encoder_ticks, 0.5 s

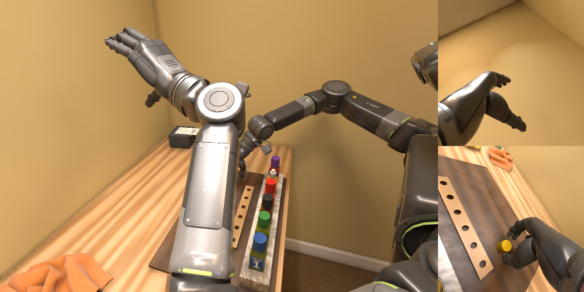R joints 113 25 -110 90 92 -40 16, 573 -4 59, 0 -1 -100, 63 78 0, 41, tips 15 19 124, 24 75 125, 6 75 125, -10 40 66, -22 39 60. L joints 104 59 -55 113 20 -56 60, 604 275 488, 94 0 -34, -34 0 -94, 96, tips 15 12 123, 21 -106 124, 4 -106 125, -13 -107 122, -28 -104 102. Torso joints 173. Camera 199 528 574, 55 -68 -49, -78 -62 -2
3337,2334,798,3077,3092,1593,2230,41,15,19,124,24,75,125,6,75,125,-10,40,66,-22,39,60,3226,2717,1424,3334,2273,1408,2736,96,15,12,123,21,-106,124,4,-106,125,-13,-107,122,-28,-104,102,173

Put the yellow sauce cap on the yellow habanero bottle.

3315,2330,788,3077,3061,1612,2248,36,15,23,124,24,72,125,6,72,125,-10,40,65,-21,39,60,3226,2717,1424,3334,2273,1408,2736,96,15,12,123,21,-106,124,4,-106,125,-13,-107,122,-28,-104,102,173
